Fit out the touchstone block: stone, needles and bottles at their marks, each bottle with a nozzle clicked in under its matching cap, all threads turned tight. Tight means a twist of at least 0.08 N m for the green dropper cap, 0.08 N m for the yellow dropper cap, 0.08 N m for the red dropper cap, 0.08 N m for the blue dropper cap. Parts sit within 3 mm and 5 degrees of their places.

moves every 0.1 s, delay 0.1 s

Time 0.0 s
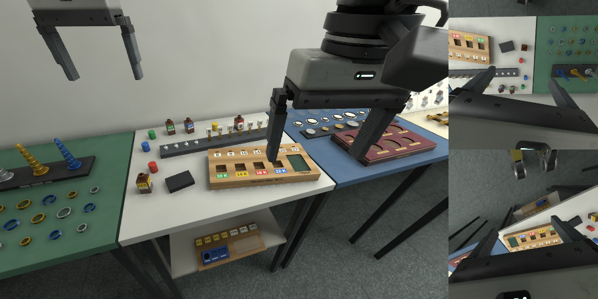C539 R529538298500600500400500496110e598494281 L442524338500600500400500496110e408481275

hold
B505500494
B517500479
L501501502 B531499461
B539498450
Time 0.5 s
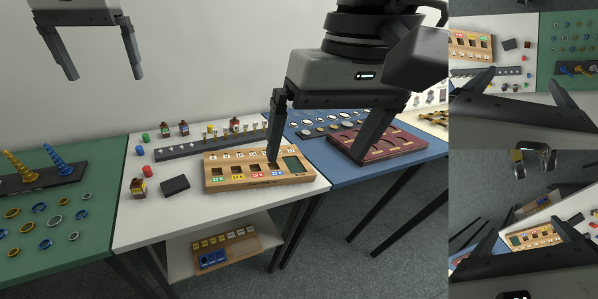C539 R529538298500600500400500496110e599494282 L442524338500600500400500496110e408481276

L502501502 B539498450
R501500499 B532499460
B518500478
hold
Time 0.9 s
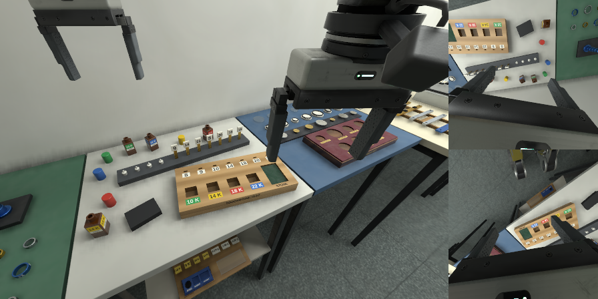C539 R529538298500600500400500496110e598494281 L442524338500600500400500496110e408481275

L498499497
R499499499
hold
hold
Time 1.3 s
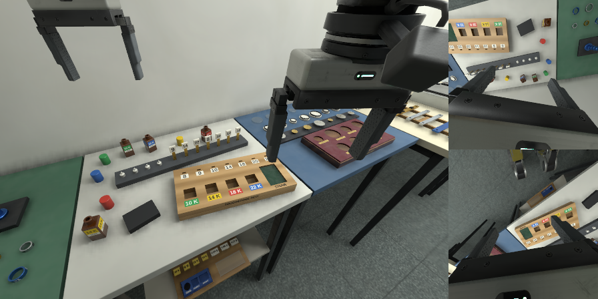C539 R529538298500600500400500496110e598494281 L442524338500600500400500496110e408481275

hold
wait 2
R503495501500504500460 L500497499500495500475
R508490503500510500460 L501496497501488500500
R518494507500525500460 L502506493502472500500
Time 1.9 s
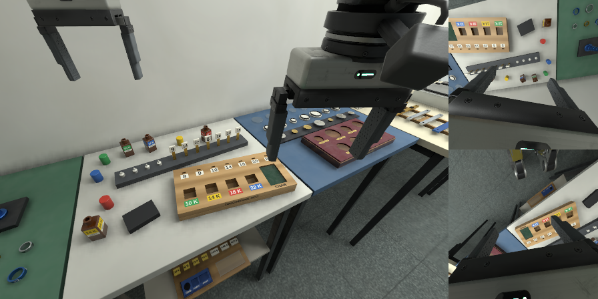C539 R530536298500600500400500501083e599494280 L442523338500600500400500490085e408480275

R529502511500540500470 L502519490502457500500
R535505512500547500500e522506479 L502525488503450500500e488500490
R535505512500549500500e520506479 L502526487503449500500e490498490
R534505513500549500500e518508481 L501526487503448499500e496494489
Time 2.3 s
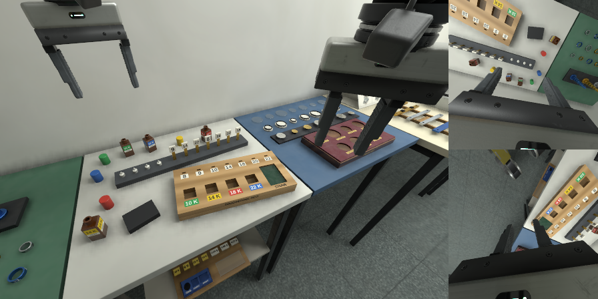C539 R542537303499600500418500557040e608497272 L443531333498600504426501433085e404480270

R535505514500549500500 L501526488503448499500e495498492
R536505513500549499500 L502526488504448499500e494501495
R535505513500548499500 L502526488504448498500e494502496
R535505513500549499500 L502526488505448497500e495501496
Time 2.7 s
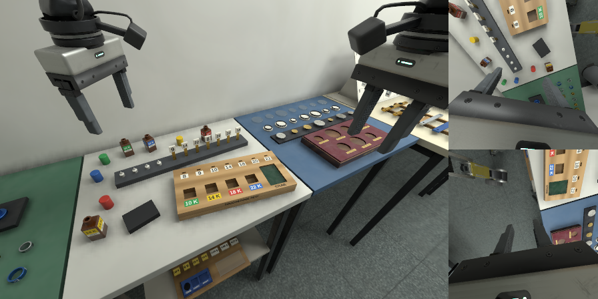C539 R558539309500600499479500598040e614501265 L444543328495600507496507400085e402479267

R536505513500550500500 L502527488505447497500
R537505513501550500500 L502527487505447497500e500498498
R536505513501550499500 L502526487506447497500e502498499
R535505513500550499500 L502526487506447496500e507493499
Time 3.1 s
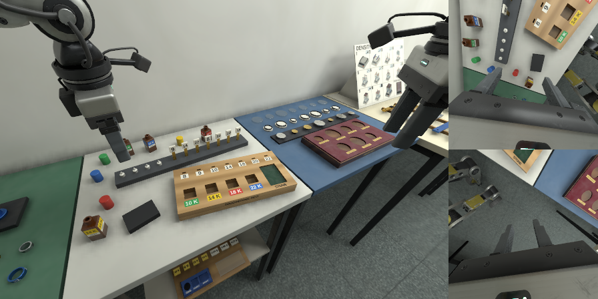C539 R574541314499600500553500585040e619506260 L444555322493599510569512428085e401478266

R535506514500550499500 L502527488507447495500e513489499
R533509512500545500500 L502527488507447495500e512493502
R528514510500538500500 L502526487507448495500e505501506
R520520508500529499500 L501528488507451495500e501507510
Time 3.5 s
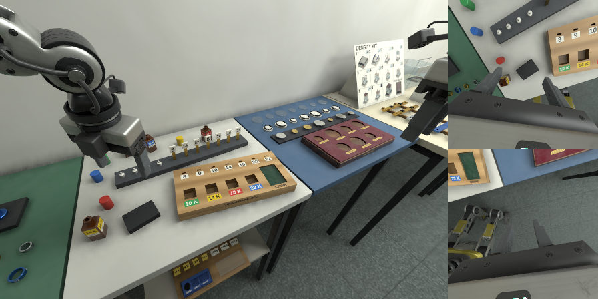C539 R589545320499600500596501529040e621509257 L445567317490598514599510501085e406476267

R513526505500519499500 L501531490507456495500e500511515
R508526503500510500500 L501533492505466496500e500515518
R503522501501504500500 L502535494503477497500e501519521
R500514500 L501532496502486499500e499522520
